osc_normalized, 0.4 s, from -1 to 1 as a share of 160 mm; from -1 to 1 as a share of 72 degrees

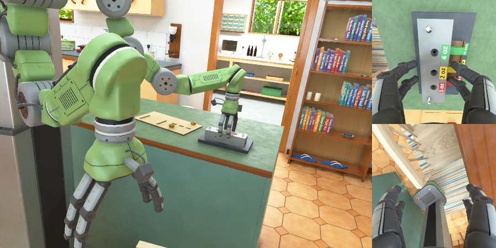R 328 -372 166, 2 0 -100, -62 -79 -1, 126, tips 18 -74 147, 18 74 147, -18 74 147, -18 -74 147. L 530 399 66, 0 -1 -100, 27 96 -1, 66, tips 18 41 146, 18 -41 146, -18 -41 146, -18 41 146. Base. Camera 472 -724 474, -11 94 -33, 99 14 8

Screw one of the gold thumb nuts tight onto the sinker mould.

[0.000, 0.000, 0.000, 0.000, 0.000, 0.000, -1.00, 0.000, 0.000, 0.000, 0.000, 0.000, 0.000, 0.000, 0.000, 0.000, 0.000, 0.000, 0.000, 0.003, 0.000, 0.198, 0.000, 0.000, 0.000, -0.05, 0.000, 0.000, 0.000, 0.000, 0.000, 0.000, 0.000, 0.000, 0.000, 0.000, 0.000, 0.000, 0.000, 0.000, 0.000]
